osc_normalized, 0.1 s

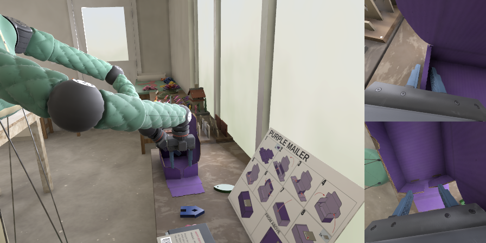R 796 -5 73, -2 0 -100, 99 14 -2, 63. L 785 228 29, 67 19 -72, 15 -98 -12, 26. Base. Camera 779 -999 560, 3 96 -29, 100 -4 -4

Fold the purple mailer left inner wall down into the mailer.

[0.013, -0.028, 0.037, 0.003, -0.004, -0.040, -0.15, -0.006, -0.002, 0.054, -0.049, 0.054, 0.011, 0.52, 0.000, 0.000, 0.000]
